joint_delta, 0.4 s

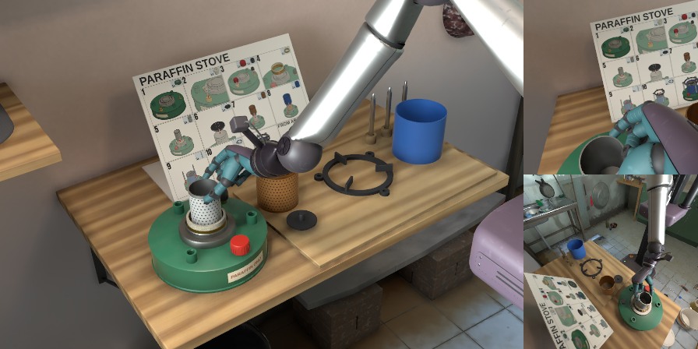R joints -14 61 24 94 28 -36 22, 620 349 167, 29 66 -69, 92 -39 0, 38, tips 15 10 124, 15 83 125, 6 43 74, -10 40 66, -21 39 59. Torso joints 805. Base. Camera -318 747 868, 73 -40 -56, -51 -86 -4

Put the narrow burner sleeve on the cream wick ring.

R573464509617449433561487t501510500i501489500m500500498r500500498l500500498 B500500500
